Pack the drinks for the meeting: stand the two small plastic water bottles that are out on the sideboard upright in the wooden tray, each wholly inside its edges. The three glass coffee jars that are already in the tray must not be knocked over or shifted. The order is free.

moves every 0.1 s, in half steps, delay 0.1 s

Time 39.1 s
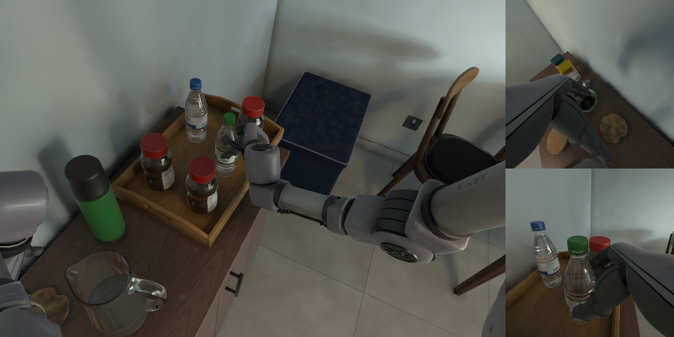C551 R508675404453580536544486589081t515501625i525599626m505595625r485593622l463589609e574613312 L413658303496598522558484580096t515512623i526395624m505394625r484394622l460398603e471577247

R549426474r499508500l498508496
R553418471t500496499i500501500m500503500l499505497
R557412471
R556414473m500499500
R551426475i500499501l500501500
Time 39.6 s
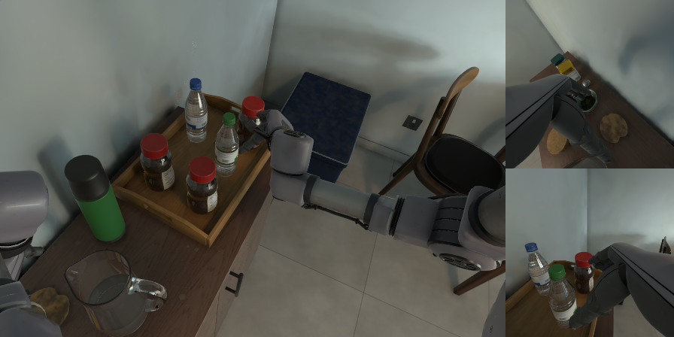C551 R520656398453580536544486589096t515490623i526605624m505605626r484604622l461600604e596610309 L413658303496598522558484580096t515512623i526395624m505394625r484394622l460398603e471577247

R540440479
R528458486
R519472491
R508486497
hold
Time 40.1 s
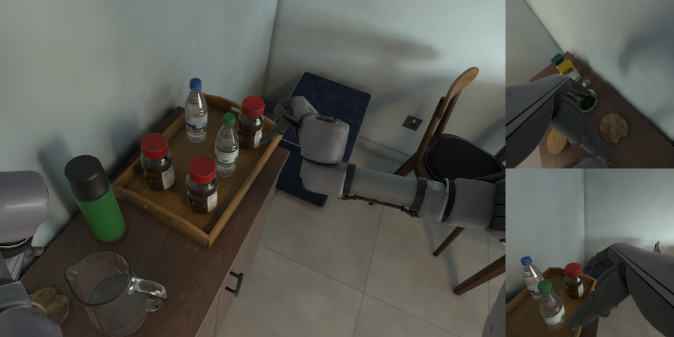C551 R530642393453580536544486589096t515490623i526603625m505605626r484604622l460601604e613600313 L413658303496597522558484580096t515512623i526395624m505394625r484394622l460398603e471577247

hold
hold
hold
hold
hold
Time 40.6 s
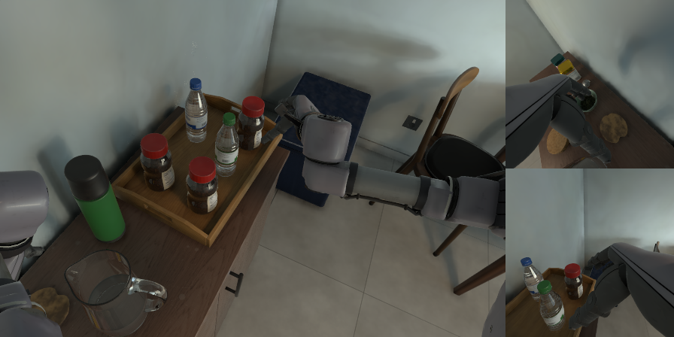C551 R530642393453580536544485589096t515490623i526603625m505604626r484604622l460601604e613600313 L413658303496598522558484580096t515512623i526395624m505394625r484394622l460398603e471577247

hold
hold
hold
hold
hold
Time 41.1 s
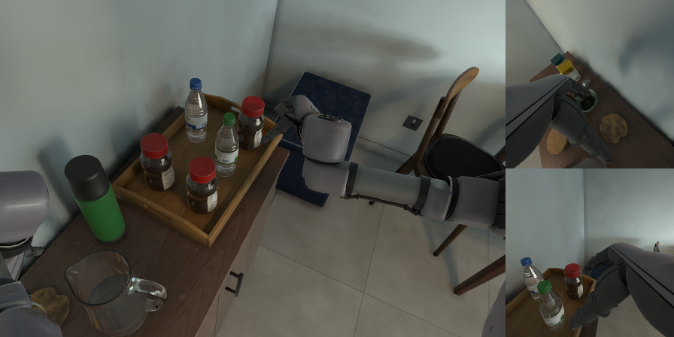C551 R530642393453580536544485589096t515490623i526603625m505604626r484604622l460601604e613600313 L413658303496598522558484580096t515512623i526395624m505394625r484394622l460398603e471577247

done
